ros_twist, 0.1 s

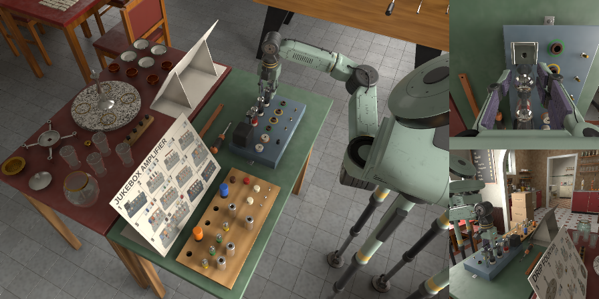R 684 -305 113, 0 0 -100, -100 0 0, 43. Base. Camera 303 780 1189, 29 -53 -79, -89 -46 -2

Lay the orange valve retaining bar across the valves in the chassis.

twist: {linear: {x: 0.001, y: 0.000, z: 0.105}, angular: {x: 0.00, y: 0.00, z: 0.00}}
gripper: {position: 0.043}
cmd_vel: {linear: {x: 0.000, y: 0.000}, angular: {z: 0.00}}
